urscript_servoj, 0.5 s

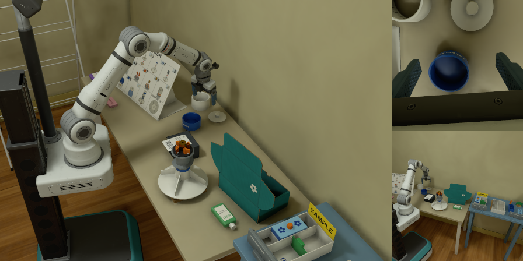R joints -21 38 89 9 45 -23, 637 252 154, 10 15 -98, 63 -77 -6, 101. Torso joints 421. Base. Camera 198 -1514 1409, 17 76 -62, 98 -21 1
servoj([-0.3733, 0.6635, 1.5450, 0.1538, 0.7914, -0.4067])
rq_move(22)
set_torso([0.421])
set_base([0.000, 0.000, 0.0000])

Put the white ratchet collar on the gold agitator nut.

servoj([-0.4828, 0.8006, 1.3713, 0.1743, 0.8019, -0.7289])
rq_move(0)
set_base([0.000, 0.000, 0.0001])
